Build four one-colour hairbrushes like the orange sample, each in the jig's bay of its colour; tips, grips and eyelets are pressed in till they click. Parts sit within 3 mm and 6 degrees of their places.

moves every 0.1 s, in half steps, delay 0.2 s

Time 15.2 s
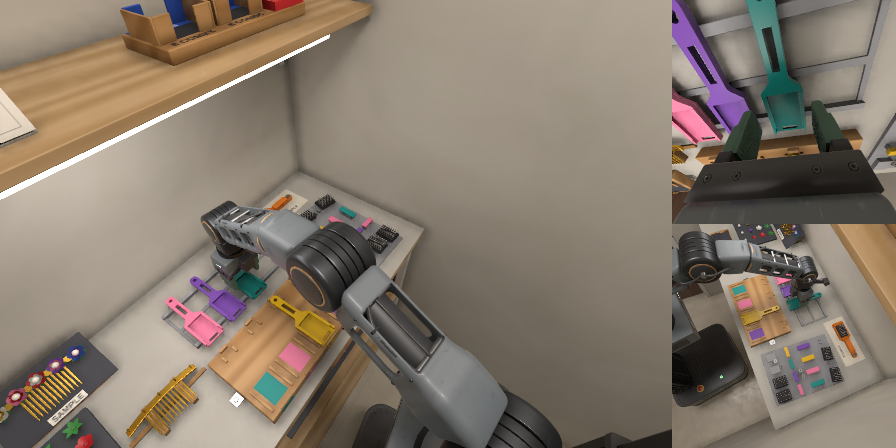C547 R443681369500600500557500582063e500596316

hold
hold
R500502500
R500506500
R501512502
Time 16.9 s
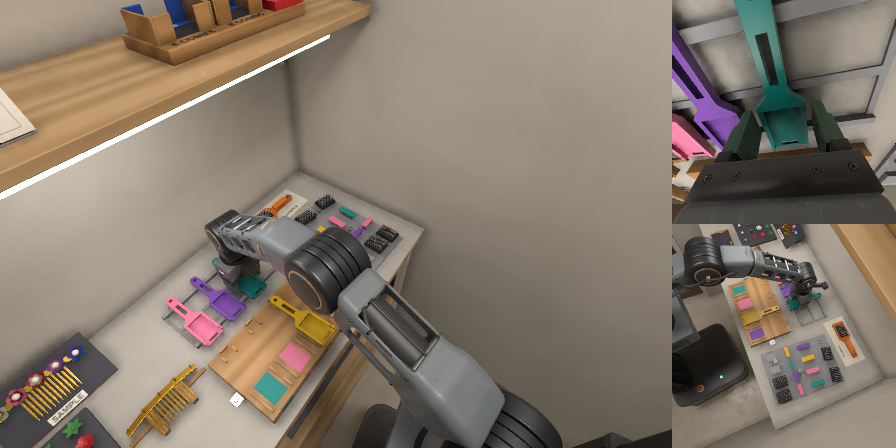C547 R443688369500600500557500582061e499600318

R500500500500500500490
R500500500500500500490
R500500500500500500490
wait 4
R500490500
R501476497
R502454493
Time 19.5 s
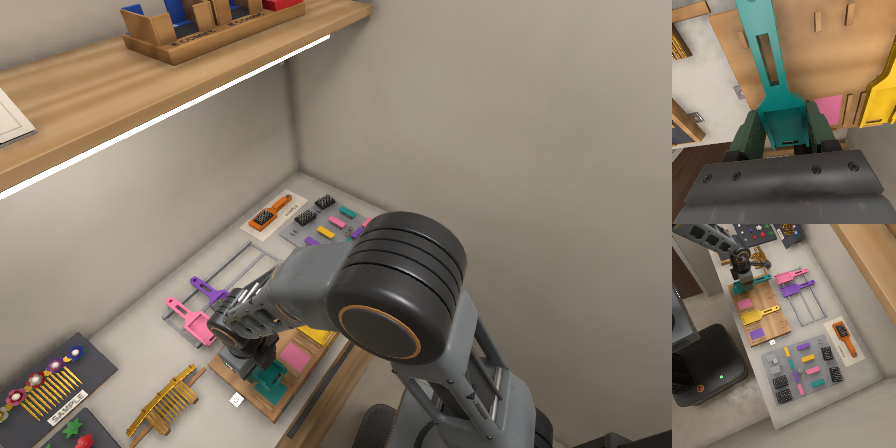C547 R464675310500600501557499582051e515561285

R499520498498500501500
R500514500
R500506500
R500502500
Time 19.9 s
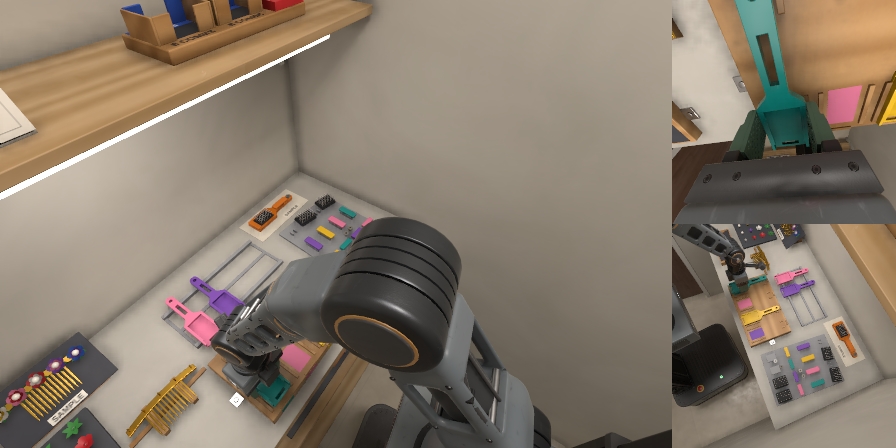C547 R465679306500600500557500582051e513562285

hold
hold
hold
R500500500501500497500
R503500501505500496500
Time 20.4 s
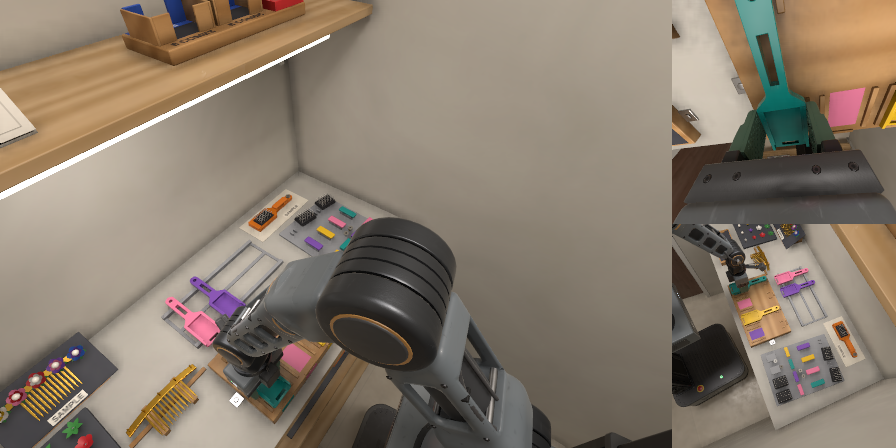C547 R465680306500600500557500582051e512562285

R503506501505500496500
R503512501503500497500
R502514499501500497500
R500510500
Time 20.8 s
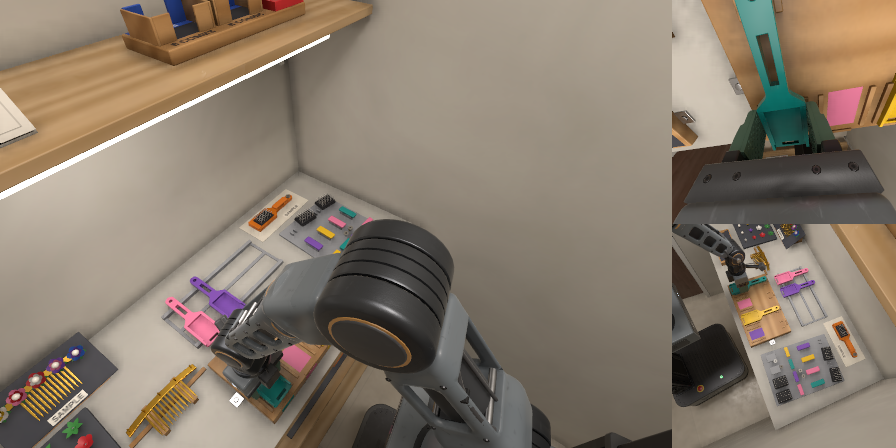C547 R466680306502600502557497582051e512563285

R497506499
R496504499
R497504499498498501500
R498504501497500503500
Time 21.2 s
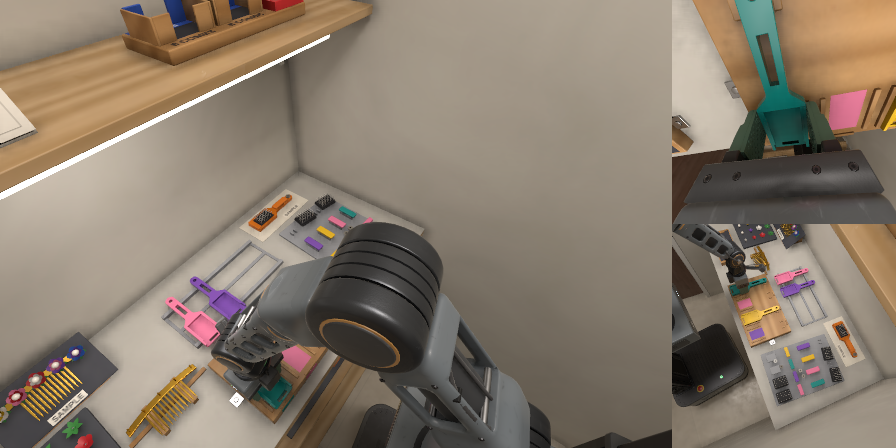C547 R465682306503600503557496582051e510564285

R500504500495500504500
R503506501497500503500
R503504501499500503500
hold
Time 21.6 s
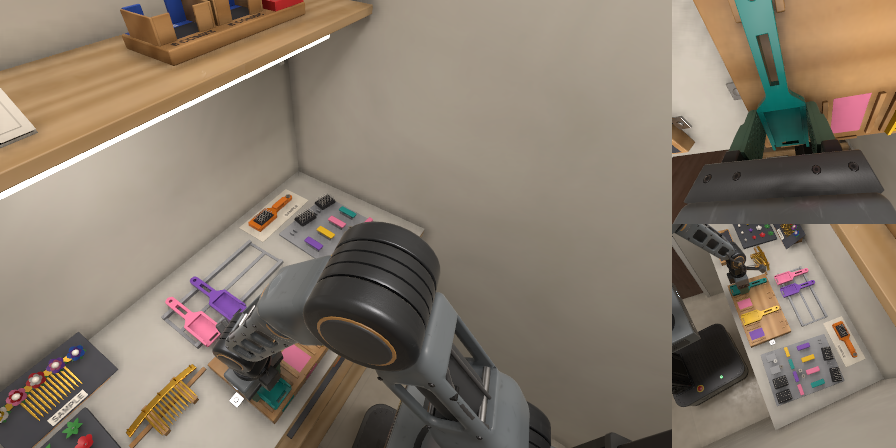C547 R465683306501600501557499582051e510564286

hold
R500502500500500500510
R500502500500500500509
hold
hold
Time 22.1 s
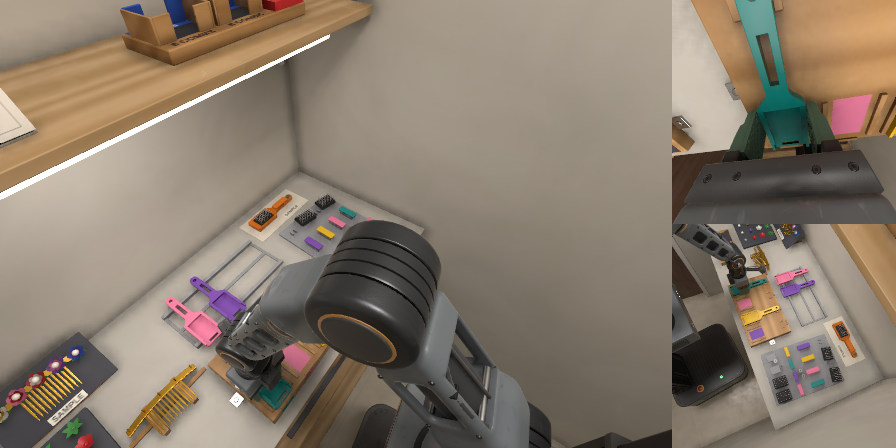C547 R465684306500600500557500582051e510564286

hold
hold
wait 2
R496488501
R491476505500500500503
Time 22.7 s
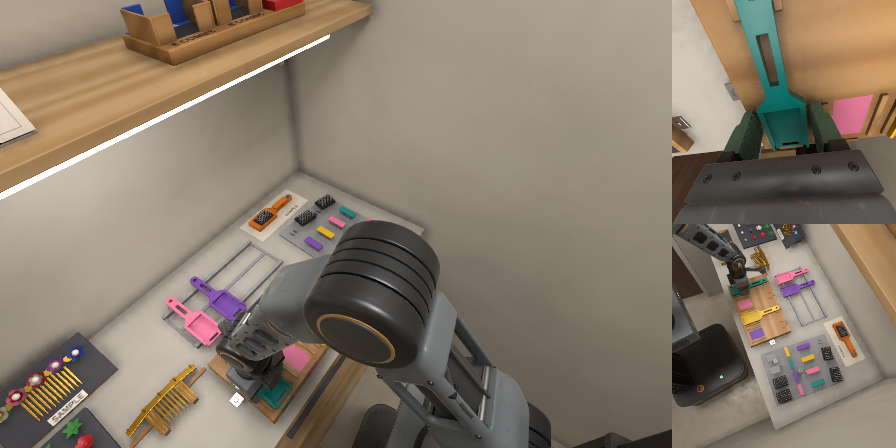C547 R465684306500600500557500582060e510564286

R476468517
R457466533
R437478548
R424492559
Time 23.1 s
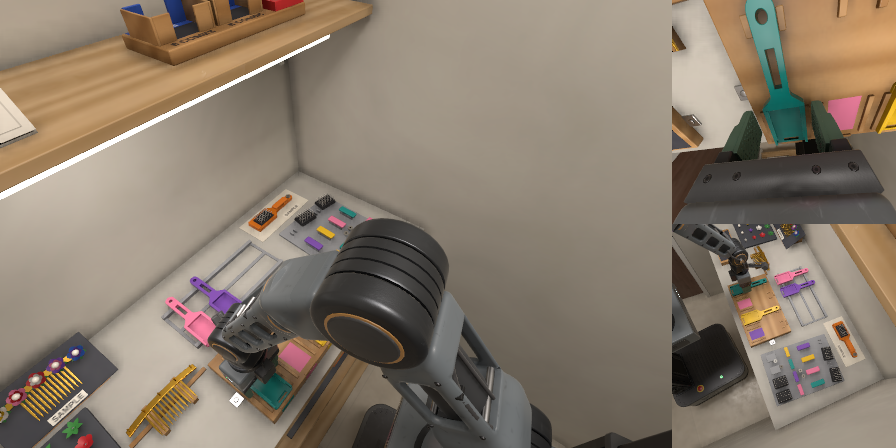C547 R462679308500600500557500582063e511563286

R417500564
R415500565
R417500564
R417502564
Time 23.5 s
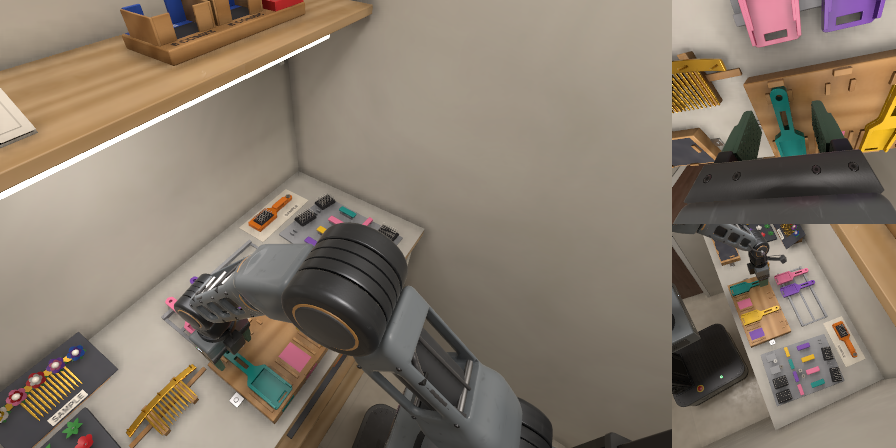C547 R445677321501600500557500582063e504570291

R422506560
R430510553
R450520539
R470526524
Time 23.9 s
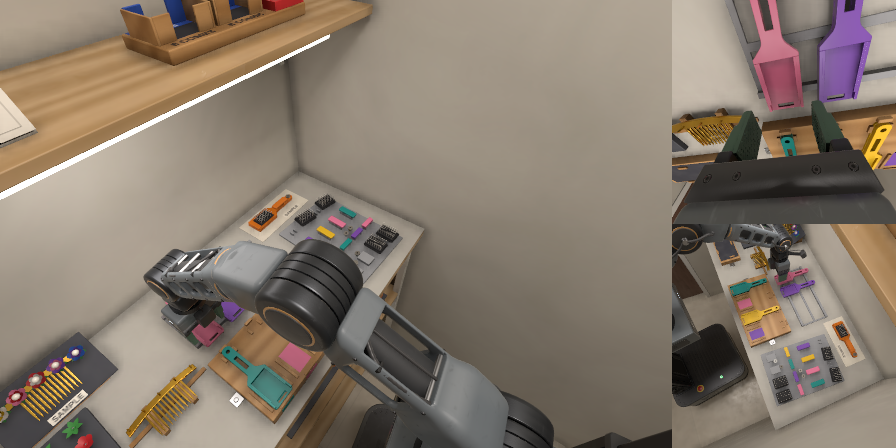C547 R428677334501600500557500582063e494585299

R485522512
R495514504
hold
hold
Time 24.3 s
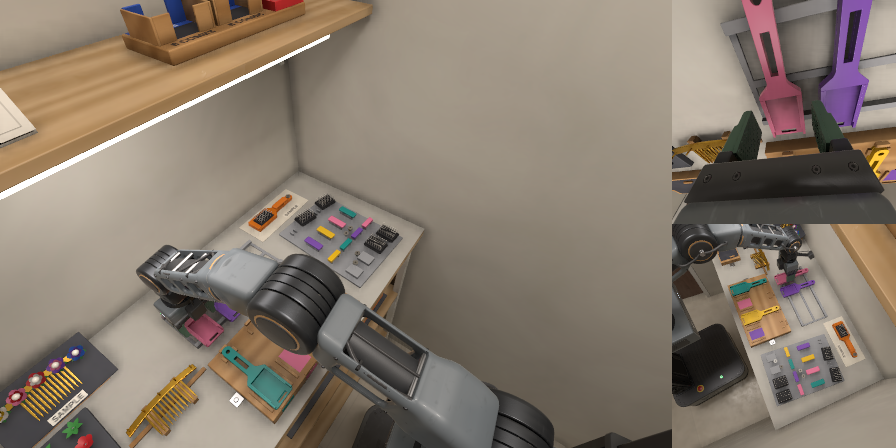C547 R422682339500600500557500582063e490596302

R499500498
hold
hold
R500502500
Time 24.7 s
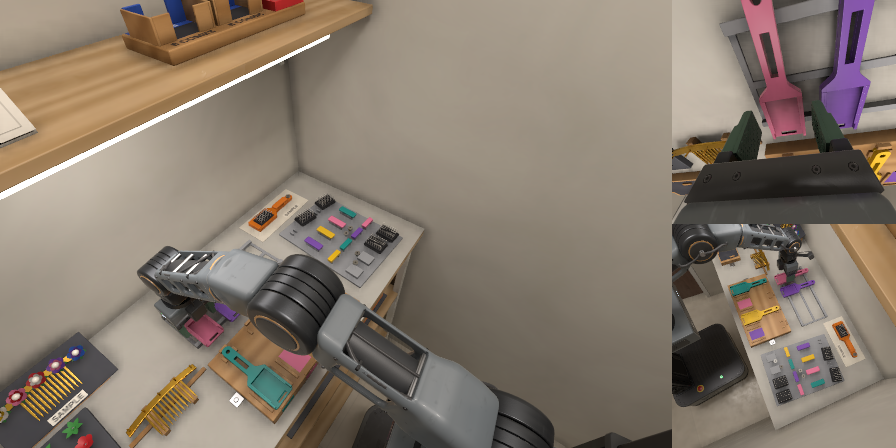C547 R422682339500600500557500582063e489597302

R500504500
R500510500
R500516500
R500518500
R499518498
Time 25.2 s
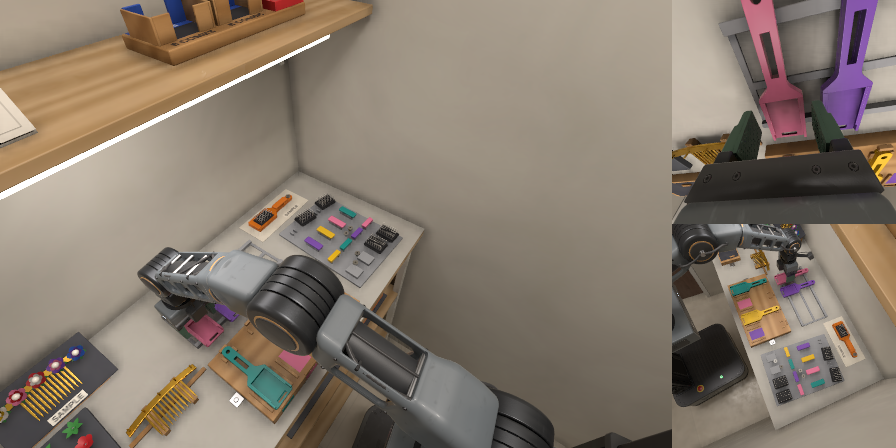C547 R422684339500600500557500582063e489597302

R499514498
hold
R500502500
R500500500500500500460
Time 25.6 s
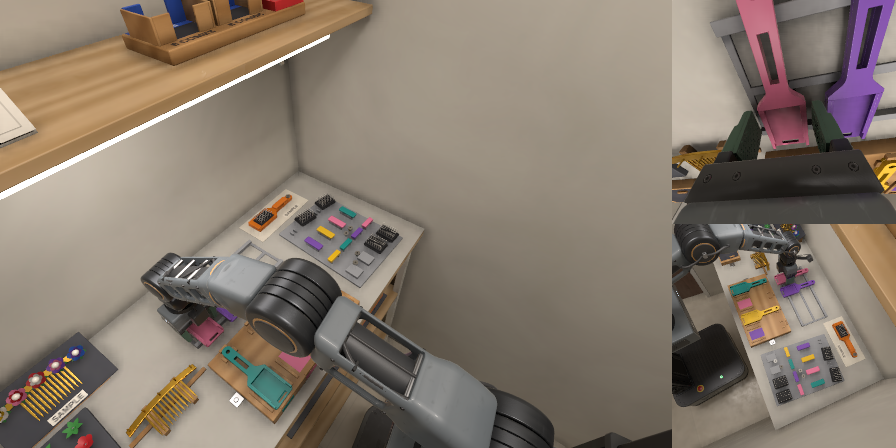C547 R422687339500600500557500582063e488599302

R500500500500500500460
R500500500500500500460
hold
R500500500500500500460
R500500500500500500460
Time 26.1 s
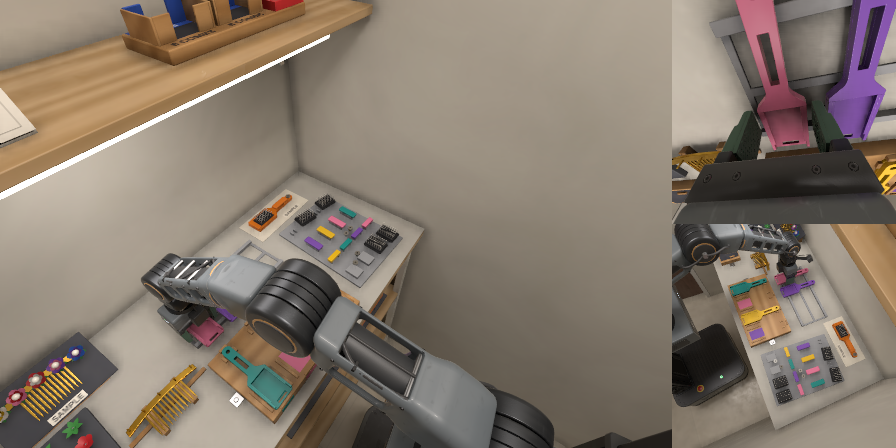C547 R422687339500600500557500582062e488599302

R500500500500500500490
R500500500500500500490
R500500500500500500490
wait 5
R500490500
R503476501
R508454499
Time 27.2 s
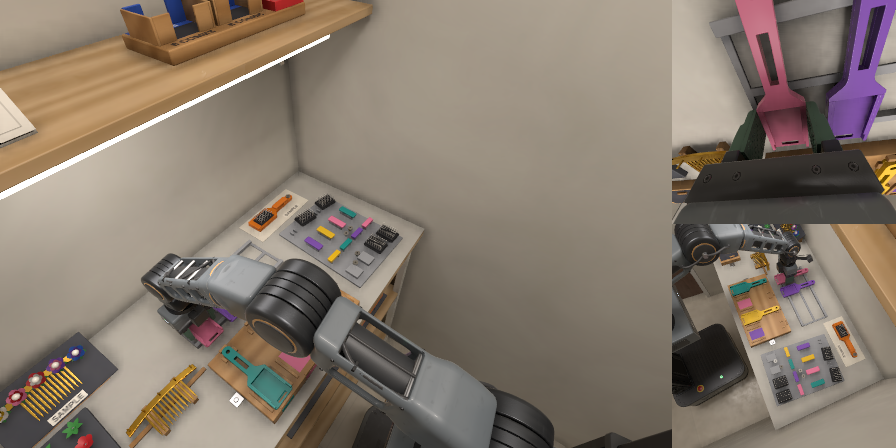C547 R422688339500600500557500582051e488599302

R519440495
R542446487
R567468478
R588486473
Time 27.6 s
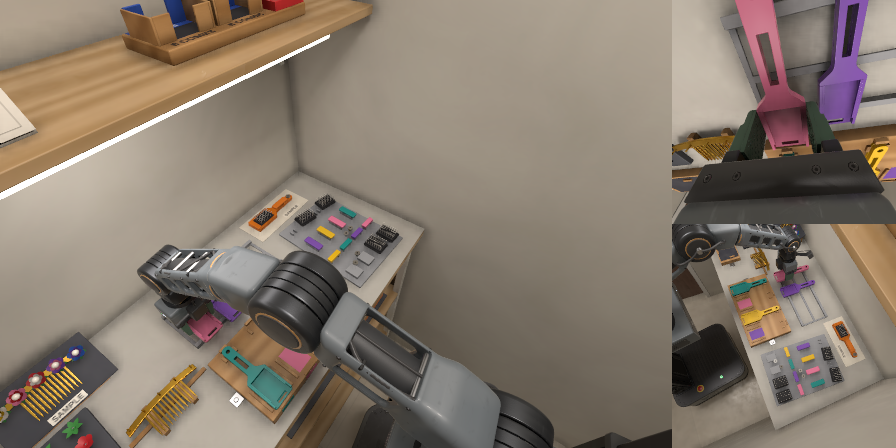C547 R424679338500600500557500582051e491593301

R597496469
R604500469
R604500469
R603500467
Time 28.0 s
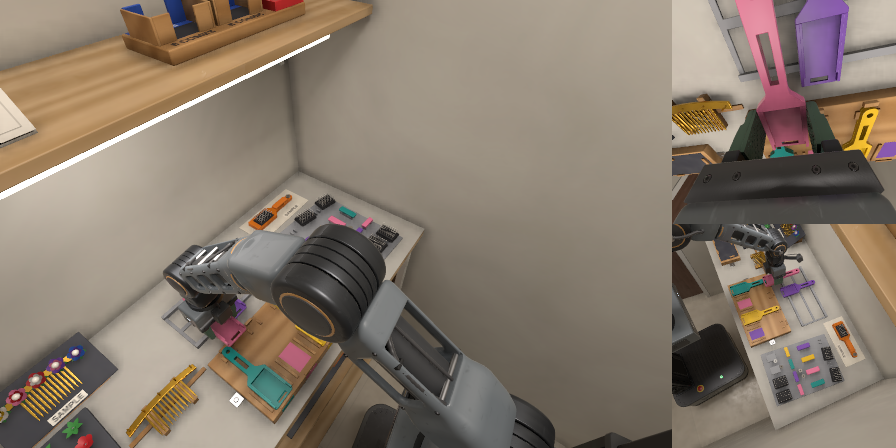C547 R441675333500600501557500582051e502576297

R599502468
R594504471
R580506475
R556512484
